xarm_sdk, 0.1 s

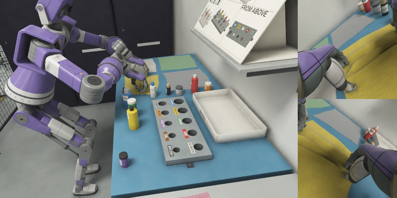R 496 -94 14, 1 0 -100, 100 -6 1, 6, tips 15 39 123, 21 59 125, 4 60 125, -13 57 121. L 510 90 17, 2 0 -100, -100 6 -2, 57, tips 15 -8 124, 21 -81 125, 4 -80 125, -13 -81 122. Base. Camera 482 -1158 597, 5 85 -52, 99 -10 -8
right.set_servo_cartesian([496.5, -93.6, 14.1, 179.4, 0.2, 86.5])
right.set_gripper_position(54)
right.move_thumb(15.4, 38.6, 122.6)
right.move_index(21.0, 59.5, 124.6)
right.move_middle(3.9, 59.8, 124.7)
right.move_ring(-12.6, 57.2, 121.5)
left.set_servo_cartesian([509.7, 90.3, 16.9, -179.0, 0.0, -93.4])
left.set_gripper_position(507)
left.move_thumb(14.9, -7.9, 124.3)
left.move_index(20.7, -80.7, 125.2)
left.move_middle(3.9, -79.7, 124.9)
left.move_ring(-13.0, -81.1, 121.8)
base.move(0.0, 0.0, 0.0)

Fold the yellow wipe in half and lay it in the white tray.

right.set_servo_cartesian([496.3, -93.7, 13.4, 179.4, 0.3, 86.5])
right.set_gripper_position(83)
right.move_thumb(15.4, 35.3, 124.3)
right.move_index(21.1, 59.6, 124.4)
right.move_middle(3.9, 60.0, 124.1)
right.move_ring(-12.6, 56.9, 121.4)
left.set_servo_cartesian([514.0, 90.3, 19.9, -179.5, -0.2, -93.4])
left.set_gripper_position(468)
left.move_thumb(14.9, -12.2, 124.1)
left.move_index(20.7, -80.5, 125.2)
left.move_middle(3.9, -80.8, 124.9)
left.move_ring(-12.9, -81.3, 121.8)
